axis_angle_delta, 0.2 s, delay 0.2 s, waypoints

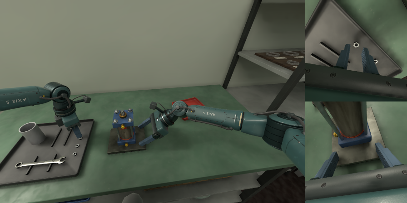R 494 -12 29, 0 79 -62, 100 -1 0, 85. L 525 264 47, -1 1 -100, -86 -51 1, 28. Base. Camera 113 -11 501, 79 -10 -61, -13 -99 0

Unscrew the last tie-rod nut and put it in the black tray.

right position: -0.2 -0.2 -1.4; rotation: -0.90 0.42 0.09 1.7
left position: 0.1 -0.1 5.7; rotation: 0.00 -0.01 -1.00 10.9
base: 0.0 0.0 0.0
